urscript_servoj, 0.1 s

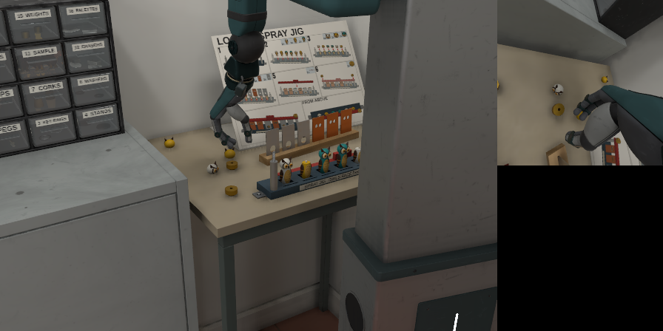R joints -22 80 97 -16 -32, 474 163 64, -7 -38 -92, 62 71 -34, 33, tips 15 23 124, 24 71 126, 6 70 125. Torso joints 942. Base. Camera -693 450 551, 88 -23 -42, -26 -96 -2
servoj([-0.3870, 1.3925, 1.6860, -0.2834, -0.5635])
rq_move(168)
set_thumb([0.015, 0.023, 0.124])
set_index([0.024, 0.071, 0.126])
set_middle([0.006, 0.070, 0.125])
set_torso([0.942])
set_base([0.000, 0.000, 0.0000])

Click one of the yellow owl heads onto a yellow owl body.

servoj([-0.3877, 1.4261, 1.4631, 0.0987, -0.8947])
rq_move(166)
set_middle([0.006, 0.071, 0.125])
set_base([0.000, 0.000, -0.0001])
